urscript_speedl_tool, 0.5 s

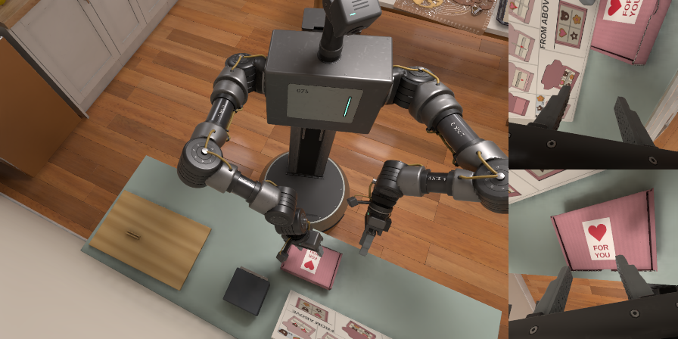R 111 1054 218, 33 93 -18, -85 38 37, 59. L 274 1034 221, -30 65 -70, 26 76 59, 60. Base. Camera 1181, -6 90 43, 100 7 0

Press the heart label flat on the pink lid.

speedl(in_tool([0.024, 0.016, -0.073, 0.00, 0.00, 0.00]), a=5) # right
rq_move(115) # right
speedl(in_tool([0.000, 0.000, 0.000, 0.00, 0.00, 0.00]), a=5) # left
rq_move(117) # left
set_base([0.000, 0.000, 0.000])
